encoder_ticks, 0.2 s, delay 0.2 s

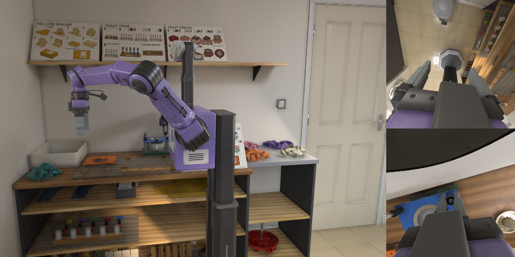R joints 149 58 -88 59 50 -54 5, 73 -888 995, -4 -34 -94, -99 10 0, 19. L joints 145 19 51 84 -5 -104 77, 499 98 1207, 0 0 -100, 0 -100 0, 94. Torso joints 780. Base. Camera 273 1319 1417, -18 -97 -17, -98 18 0
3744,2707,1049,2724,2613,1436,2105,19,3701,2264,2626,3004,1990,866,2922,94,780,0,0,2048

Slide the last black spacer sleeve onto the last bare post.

3737,2723,1062,2715,2608,1447,2104,0,3701,2261,2627,3002,1991,865,2922,94,780,0,0,2048
